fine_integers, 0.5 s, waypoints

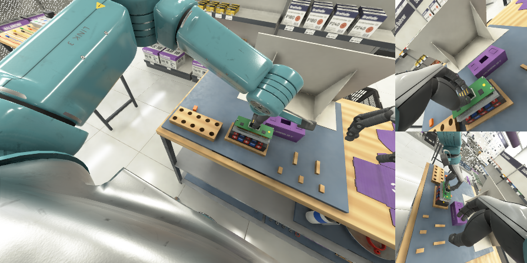R 444 -227 209, 0 0 -100, 58 82 0, 46, tips 15 17 125, 24 77 126, 6 77 125. L 480 0 121, 0 -2 -100, -100 -7 0, 14, tips 16 -32 124, 25 -60 126, 7 -61 125. Base. Camera 137 34 477, 50 27 -82, 47 -88 0
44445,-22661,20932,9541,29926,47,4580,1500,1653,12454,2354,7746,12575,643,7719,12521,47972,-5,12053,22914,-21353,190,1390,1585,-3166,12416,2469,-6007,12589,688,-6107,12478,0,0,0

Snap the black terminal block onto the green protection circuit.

44442,-22660,20934,9540,29926,49,4638,1513,1587,12476,2352,7688,12565,605,7676,12517,47989,-32,10956,22920,-21368,243,29,2009,-6006,11234,2128,-4447,11980,573,-4877,11895,-8,-2,0
